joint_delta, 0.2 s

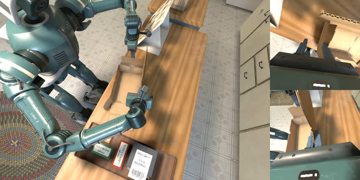R joints 71 34 -58 80 119 -74 -65, 526 -52 172, -9 85 -53, 98 17 10, 3. L joints 89 50 -75 119 89 -100 79, 411 185 140, 12 0 -99, 18 -98 2, 50. Torso joints 303. Base. Camera 543 -373 762, -7 46 -88, 95 31 9

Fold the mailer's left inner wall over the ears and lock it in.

R500500500500500498498498 L492446481492459505541501 B500500500
